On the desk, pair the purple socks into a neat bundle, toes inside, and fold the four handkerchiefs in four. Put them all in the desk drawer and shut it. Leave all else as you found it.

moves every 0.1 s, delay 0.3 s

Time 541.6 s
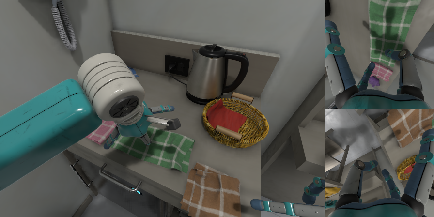C542 R560576270504594534510466593018t500485623i596500609m500516623r404500609e608476271 L484579319503590543554535423036t500524623i596500608m500475623r407500611e423546257 E513541

L514503501491487497500
L514503501490487497500
L515503500490487497500e519493509
L515505499491487497500e515492511
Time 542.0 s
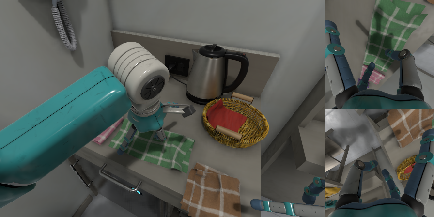C542 R560576270504594534510466593018t500485623i596500609m500516623r404500609e608476271 L490580319500595530569522431036t500524623i596500608m500475623r407500611e435545259 E513541

L515506500491488496500e515492510
L515506499491488496500e514492510
L516508498491488497500e511492512
L515513497492490497500e508492512
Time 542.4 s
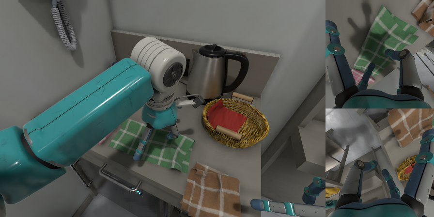C542 R560576270504594534510466593018t500485623i596500609m500516623r404500609e608476271 L497583319500599516583509445036t500524623i596500608m500475623r407500611e444542262 E513541

L513516497494492498500e507493509
L511516497496494499500e507494506
L508513497497496499500e504496505
L503507499
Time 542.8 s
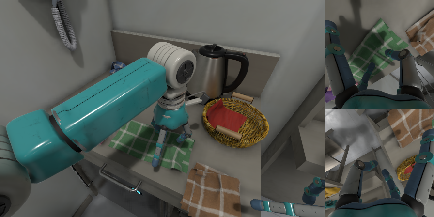C542 R560576270504594534510466593018t500485623i596500609m500516623r404500609e608476271 L504587318504600502591498459036t500524623i596500608m500475623r407500611e449539267 E513541

L500501500
hold
hold
L500500499
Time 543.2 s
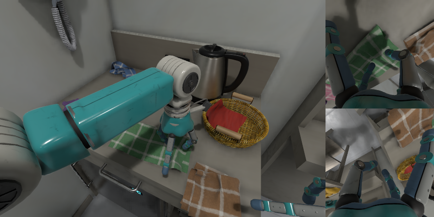C542 R560576270504594534510466593018t500485623i596500609m500516623r404500609e608476271 L507593318505600498594495466036t500524623i596500608m500475623r407500611e451537270 E513541

L500501499
L499503498
L499504498
L500504498501501500500
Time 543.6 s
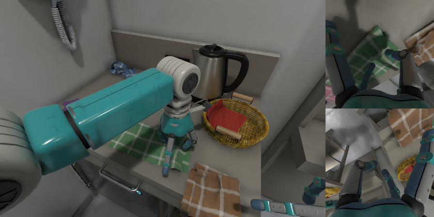C542 R560576270504594534510466593018t500485623i596500609m500516623r404500609e608476271 L508594318505600498594495466036t500524623i596500608m500475623r407500611e451537270 E513541

L500503498
L500503498
L500502498
hold
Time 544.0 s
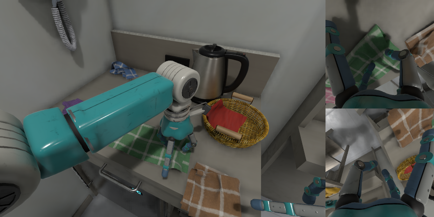C542 R560576270504594534510466593018t500485623i596500609m500516623r404500609e608476271 L508596317505600499593495465036t500524623i596500608m500475623r407500611e451537269 E513541

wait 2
L499500499
L500501500
L500502500
L500502499
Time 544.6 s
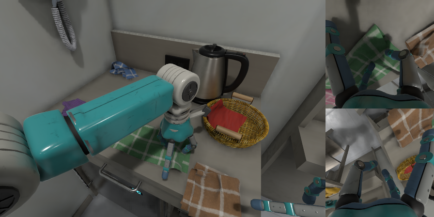C542 R560576270504594534510466593018t500485623i596500609m500516623r404500609e608476271 L508597317505600499593495465036t500524623i596500608m500475623r407500611e451537268 E513541

L500503499
L500503499
L500503499
Lm500498501
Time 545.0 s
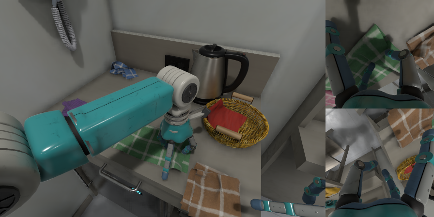C542 R560576270504594534510466593018t500485623i596500609m500516623r404500609e608476271 L507598317505600499593495465036t500524623i596500608m500475623r407500611e451537268 E513541

Lm500497502
hold
Lm500496503
hold
Lm500495503
Lt500495500m500502502
Lm500503501
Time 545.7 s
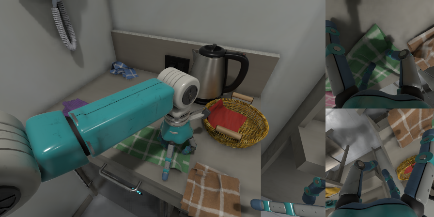C542 R560576270504594534510466593018t500485623i596500609m500516623r404500609e608476271 L508599317505600499593495465034t500524623i596500608m500477622r407500611e452537269 E513541

Lt500495500e497499503
L500502499499500499500t500495500m500503501
Lt500495500m500502501
L499502499t500495500m500502502
Lt500495500m500502502
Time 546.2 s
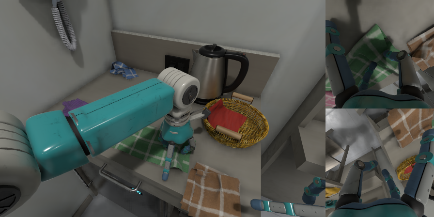C542 R560576270504594534510466593018t500485623i596500609m500516623r404500609e608476271 L508599317505600499593495465026t500520623i596500608m500481622r407500611e451537269 E513541

Lt500495500m500502501
Lt500495500m500502501
Lt500495500m500502501
L498503499t500495500m500502501
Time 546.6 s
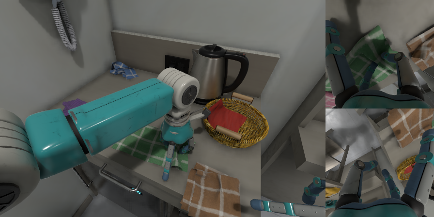C542 R560576270504594534510466593018t500485623i596500609m500516623r404500609e608476271 L508599317505600499593494465014t500514623i596500608m500487622r406500611e451537270 E513541

Lt500496500m500502501
Lt500496500m500502501
L498503500t500496500m500503501
Lt500501500m500501501
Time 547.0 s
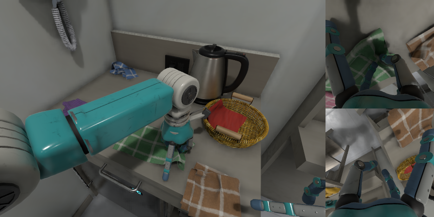C542 R560576270504594534510466593018t500485623i596500609m500516623r404500609e608476271 L508599317506600499593494465003t500507623i596500608m500491622r406500611e451537269 E513541

Lt500496498i499500501m500504498r498500498
L498503500t500491495i496500503m500510494r501500500
Lt500490495i495500504m500511494r504500503
Lt500490495i495500504r505500504
L498502499i495500504r504500503
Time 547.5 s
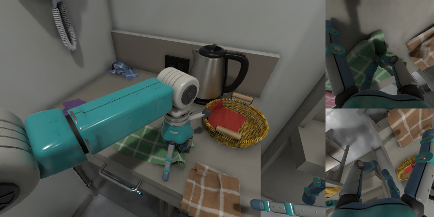C542 R560576270504594534510466593018t500485623i596500609m500516623r404500609e608476271 L508599317506600499593494465001t500506624i596500608m500492623r406500611e451537270 E513541

Li495500504
Li494500504r502500501
L498503499i494500504
Li494500504
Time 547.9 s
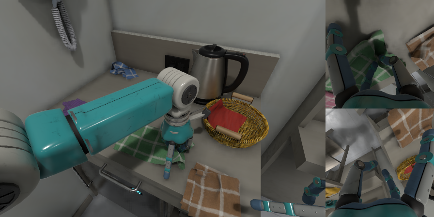C542 R560576270504594534510466593018t500485623i596500609m500516623r404500609e608476271 L508599317506600499593494465000t500505623i591500613m500492623r413500616e451537270 E513541

Li494500503
Li494500503r497500498
Li494500503
Li495500502
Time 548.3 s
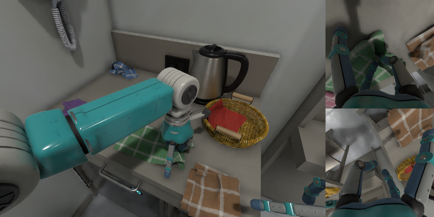C542 R560576270504594534510466593018t500485623i596500609m500516623r404500609e608476271 L508599317506600499593494465000t500505624i584500617m500492623r418500620e451537269 E513541

hold
Li498500501
hold
hold
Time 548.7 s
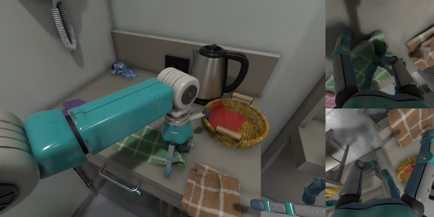C542 R560576270504594534510466593018t500485623i596500609m500516623r404500609e608476271 L508599317506600499593494465000t500505624i577500621m500492623r419500620e451537269 E513541

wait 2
L498496500
L497493500
L496488501499499500500
L494484502499499499500
L491482503498500496500
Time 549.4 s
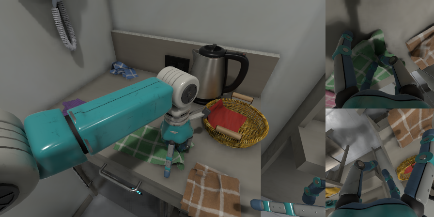C542 R560576270504594534510466593018t500485623i596500609m500516623r404500609e608476271 L508598317505600498593494465000t500505624i575500622m500492623r418500620e451537269 E513541

L488482504497500494500
L485483505497500492500
L484485506497500492500
L482488507497500491500
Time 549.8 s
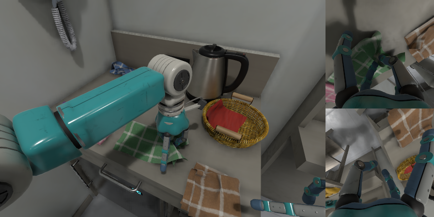C542 R560576270504594534510466593018t500485623i596500609m500516623r404500609e608476271 L505592318508600497593491465000t500505624i575500622m500491623r418500620e448538269 E513541

L481490507497500490500
L479493507496500490500
L479495507496500490500
L480498507496500490500
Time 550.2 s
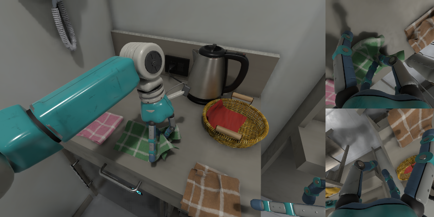C542 R560576270504594534510466593018t500485623i596500609m500516623r404500609e608476271 L497586321523597492591476466000t500505624i575500622m500492623r418500619e441540269 E513541

L480502507496500489500
L480506507496500489500
L481509507496500489500
L482511506496500489500
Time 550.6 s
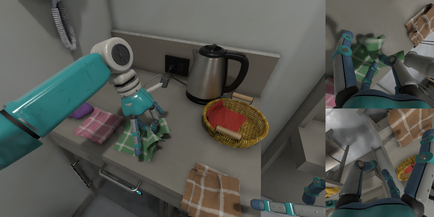C542 R560576270504594534510466593018t500485623i596500609m500516623r404500609e608476271 L489585324538591486586460468000t500505624i575500622m500492623r418500619e433541268 E513541

L483512505496500490500
L485512505496500491500
L488512504497500493500
L491510503498500494500
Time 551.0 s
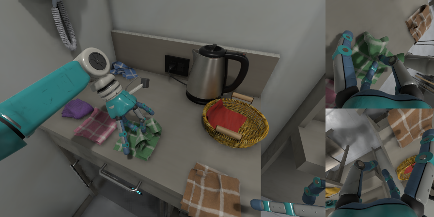C542 R560576270504594534510466593018t500485623i596500609m500516623r404500609e608476271 L482588327551584481579445471000t500505624i575500622m500492623r418500619e428541269 E513541

L493508502499499495500
hold
L499500499
hold
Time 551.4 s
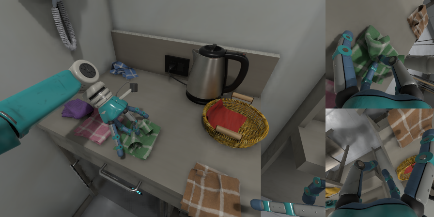C542 R560576270504594534510466593018t500485623i596500609m500516623r404500609e608476271 L476594329562575477571434474000t500505624i575500622m500492623r418500619e426540271 E513541

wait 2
Lt500493495i502500499m500510494r496500498
L499498500499501500500t500500497i509500495m500503497r493500495
Lt500509499i514500492m500495500r489500492
L499498500500500500500t500511500i516500490m500491501r492500494
L499497500t500511501i514500490m500490502r494500495
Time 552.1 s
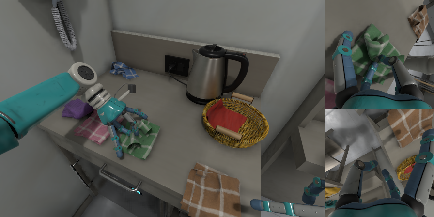C542 R560576270504594534510466593018t500485623i596500609m500516623r404500609e608476271 L476595329563575477570434474000t500505624i576500622m500492623r417500619e426540271 E513541

L498497500t500505501m500494501r495500496
hold
hold
hold
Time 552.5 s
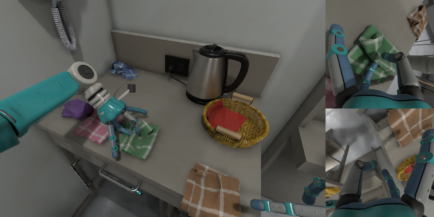C542 R560576270504594534510466593018t500485623i596500609m500516623r404500609e608476271 L476594329562575476570433474016t500515623i592500612m500485623r407500612e425540272 E513541

L497493501501502501500
L494487502502503501500
L493485503502504501500
L493486503502504500500
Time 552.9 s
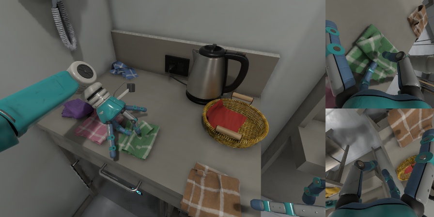C542 R560576270504594534510466593018t500485623i596500609m500516623r404500609e608476271 L475594329562575476570433474020t500517623i596500608m500483623r404500609e425540272 E513541

L496490502501502500500
L499496500
hold
hold
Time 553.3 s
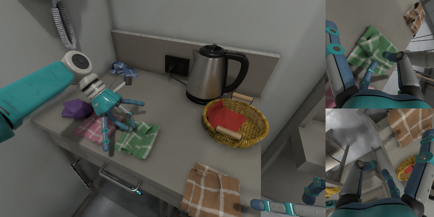C542 R560576270504594534510466593018t500485623i596500609m500516623r404500609e608476271 L472589330560576475569435469020t500517623i596500608m500483623r404500609e423539273 E513541

L501497499502503500500t500504500m500496500
L502495499503506501500t500513500m500488500
L502494499504509502500t500515500m500485500
L503493499505511502500
L503493498506512503500
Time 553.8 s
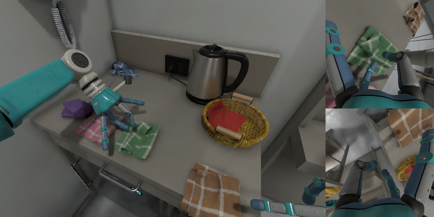C542 R560576270504594534510466593018t500485623i596500609m500516623r404500609e608476271 L472588330559576475569436467022t500517623i596500608m500482623r404500609e423539274 E513541

L504493498507513503500
L505493498507514503500
L505493497507514503500
L504494497507514503500
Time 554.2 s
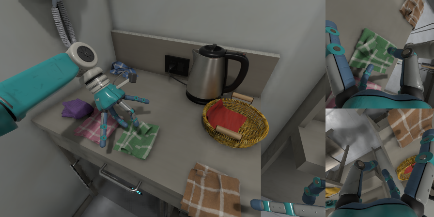C542 R560576270504594534510466593018t500485623i596500609m500516623r404500609e608476271 L473586330552580472565441451050t500532623i596500608m500469623r404500609e423537276 E513541

L505494498507514503500
L505495498507514503500
L505497497506514503500
L505498497506514502500
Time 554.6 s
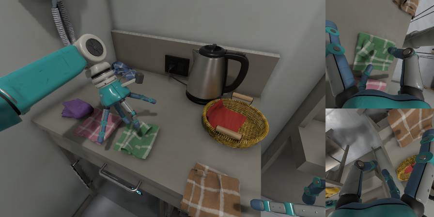C542 R560576270504594534510466593018t500485623i596500609m500516623r404500609e608476271 L475584329542586471555450432051t500532623i596500608m500468623r404500609e424536278 E513541

L506497497507514502500
L506498497507514503500
L506499497507514503500
L506499497507514503500
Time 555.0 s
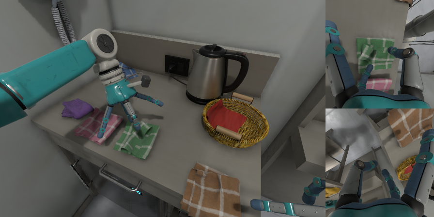C542 R560576270504594534510466593018t500485623i596500609m500516623r404500609e608476271 L477583328532590471540460418051t500532623i596500608m500468623r404500609e425535280 E513541

L506500497507514503500
L506500497507514503500
L507500497507514503500
L507500497507514503500
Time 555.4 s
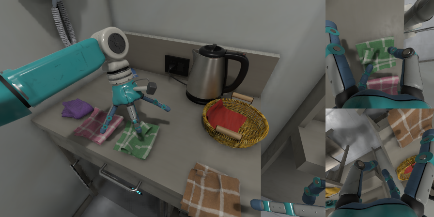C542 R560576270504594534510466593018t500485623i596500609m500516623r404500609e608476271 L480583328522595476522471407051t500532623i596500608m500468623r404500609e426534281 E513541

L507501496507514503500
L506502496507514503500
L507502496506514502500
L507502497506514502500
